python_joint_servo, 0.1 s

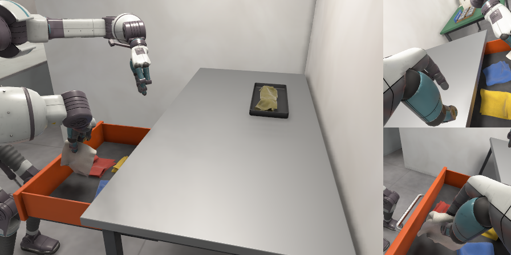R joints 108 56 -91 105 123 -69 -46, 575 -167 898, -37 0 -93, -2 100 1, 0, tips 22 49 152, 25 69 154, 9 56 79. L joints 109 56 -77 114 84 -49 4, 715 107 1026, 11 -15 -98, -59 79 -18, 23, tips 21 -28 153, 23 -88 155, 9 -54 93. Torso joints 417. Base. Camera 1188 -982 1435, -22 87 -44, 97 24 0
right.servo_j([1.888, 0.983, -1.586, 1.833, 2.155, -1.208, -0.798])
right.gripper.move(0.000)
right.move_thumb(0.022, 0.049, 0.152)
right.move_index(0.025, 0.069, 0.154)
right.move_middle(0.009, 0.056, 0.079)
left.servo_j([1.908, 0.984, -1.351, 1.983, 1.462, -0.853, 0.074])
left.gripper.move(0.023)
left.move_thumb(0.021, -0.028, 0.153)
left.move_index(0.023, -0.088, 0.155)
left.move_middle(0.009, -0.054, 0.093)
torso.move(0.417)
base.move(0.000, 0.000, 0.000)

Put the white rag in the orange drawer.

right.servo_j([1.860, 1.022, -1.561, 1.888, 2.130, -1.110, -0.827])
right.move_thumb(0.024, 0.068, 0.145)
right.move_index(0.028, 0.051, 0.146)
right.move_middle(0.009, 0.055, 0.079)
left.servo_j([1.908, 0.983, -1.352, 1.983, 1.461, -0.854, 0.075])
left.move_index(0.022, -0.088, 0.154)
